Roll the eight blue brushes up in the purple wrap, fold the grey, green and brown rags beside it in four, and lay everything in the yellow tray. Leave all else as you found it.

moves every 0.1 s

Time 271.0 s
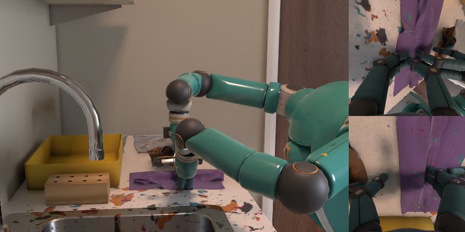C511 R502598557500600503511503401082t500450645i512549647m488549646e521543627 L505600531493573568492432573000t500504645i512496646m488496646e557570437

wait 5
L500501500
Ri500501499 L500502500
L500503500
R500500500 Li500505498
L500503498
L500502497
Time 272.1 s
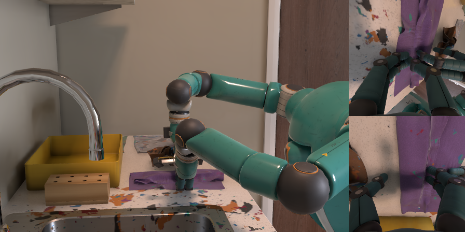C511 R502598557500600503511503401082t500450645i512549646m488549646e521543627 L505600531493573568492432573000t500504645i512497646m488497646e558570437

R500500500 L500502495m500504498
L500502494
L501502493
L501502492
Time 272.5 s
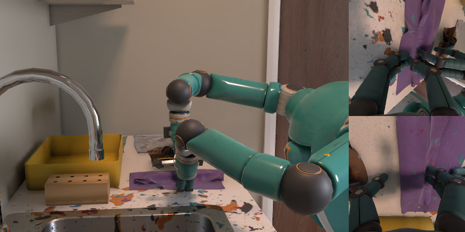C511 R502598557500600503511503401082t500450645i512550646m488549646e521543627 L505600529493573568492432573000t500504645i512498646m488498646e559570436

L501502492
L500502492
L500502493
L500502494t500498499i500499500m500499500
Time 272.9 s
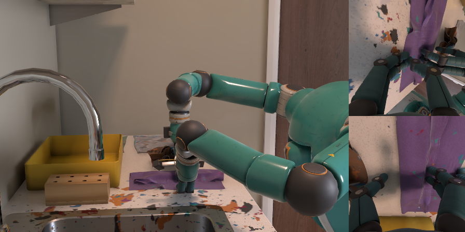C511 R502598557500600503511503401082t500450645i512550646m488549646e521543627 L506600526493573568492432573000t500504645i512498646m488498646e561569434

L500502496
hold
Lt500497499i500501500
hold
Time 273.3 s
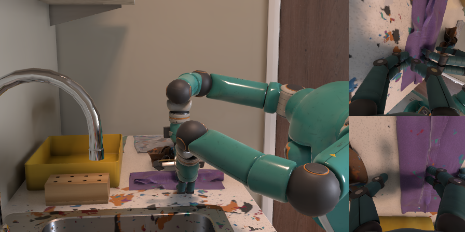C511 R502598557500600503511503401082t500450645i512550646m488549646e521543627 L506600525493573568492432573000t500505645i512497646m488497646e561569434

L500502499i500501500
R500499499499500500500 L500497501498500500500t500499499i500498500m500498500
R500498499498501500500 L500492504496500500500t500503500i500494500m500495501
L499491508493500500500t500507500i500493500m500493500
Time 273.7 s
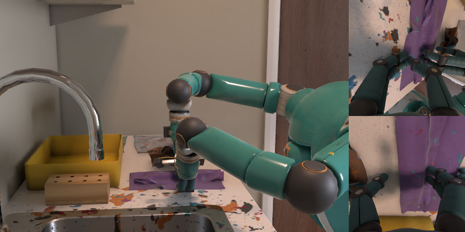C511 R502597557500600502511502401082t500450645i512550646m488549646e521543627 L506598526493575565492434575000t500506645i512495646m488495646e560568434

L499494510491500500500m500494501
L499498510491500499500
L499501510492500499500
R500499499 L499503509495500500500
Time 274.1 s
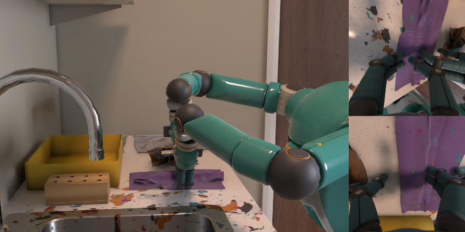C511 R502597557500600502510502401082t500450645i512550646m488549646e521543628 L505598530494583555491445583006t500512645i512490646m488489647e553564440

L500505507497500500500
R500499500 L500506503
L500504501
hold
